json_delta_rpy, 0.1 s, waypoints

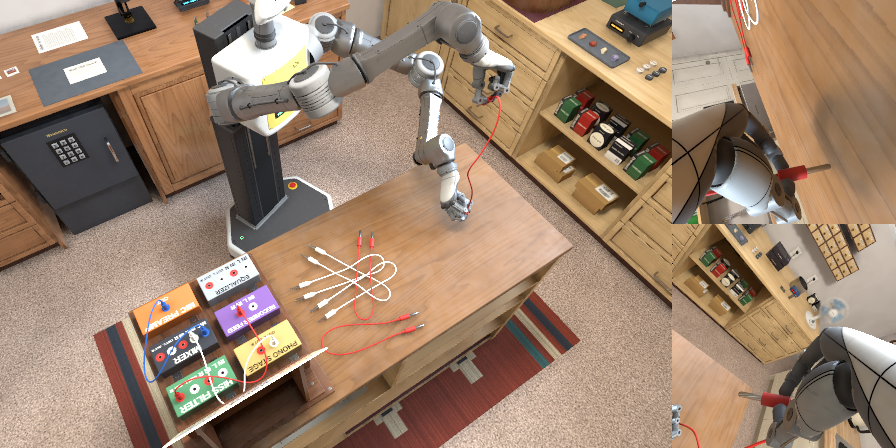R 738 46 495, 30 -18 -94, 52 86 0, 2, tips 18 37 122, 19 63 124, 7 49 69, -11 46 61. L 801 50 55, 85 14 -52, -9 99 11, 0, tips 18 -39 122, 19 -63 124, 7 -47 75, -11 -43 66. Base. Camera 937 -914 1288, -31 46 -83, 81 58 2

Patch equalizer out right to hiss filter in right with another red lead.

{"right": {"position": {"x": 1.1, "y": -37.6, "z": -35.6}, "rotation": {"roll": -2.4, "pitch": -4.2, "yaw": 9.9}, "grip": 0.00, "thumb": {"thumb_x": -1.0, "thumb_y": 6.0, "thumb_z": -1.1}, "index": {"index_x": 0.8, "index_y": -5.3, "index_z": -2.7}, "middle": {"middle_x": 0.0, "middle_y": 0.0, "middle_z": -0.7}, "ring": {"ring_x": 0.0, "ring_y": 0.0, "ring_z": 0.1}}, "left": {"position": {"x": -23.5, "y": -6.5, "z": 52.5}, "rotation": {"roll": 0.1, "pitch": 0.0, "yaw": 0.0}, "thumb": {"thumb_x": 0.9, "thumb_y": -10.3, "thumb_z": -3.0}, "index": {"index_x": 1.6, "index_y": 10.1, "index_z": -4.3}, "middle": {"middle_x": 0.0, "middle_y": 0.0, "middle_z": -4.1}, "ring": {"ring_x": 0.0, "ring_y": -1.0, "ring_z": -4.0}}, "base": {"forward": -0.1, "left": 0.9, "turn_left": 0.0}}
